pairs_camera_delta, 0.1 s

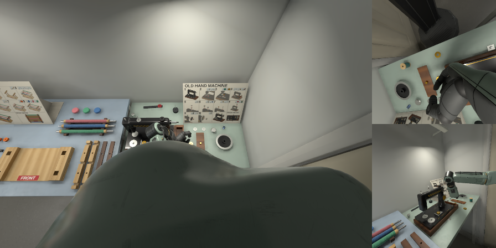R 26 81 906, 84 -24 49, -19 71 67, 6, tips 22 38 129, 24 75 131, 8 52 89, -13 48 79. Base. Camera 982, 0 -47 -89

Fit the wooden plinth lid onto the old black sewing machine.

position x=+19 y=+2 z=+7 rotation rx=+5.0 ry=-5.1 rz=+14.0 thumb thumb_x=+0 thumb_y=+0 thumb_z=+0 index index_x=+0 index_y=+0 index_z=+0 middle middle_x=+0 middle_y=+0 middle_z=+0 ring ring_x=+0 ring_y=+0 ring_z=+0 | base forward=+0 left=+0 turn_left=+0.0
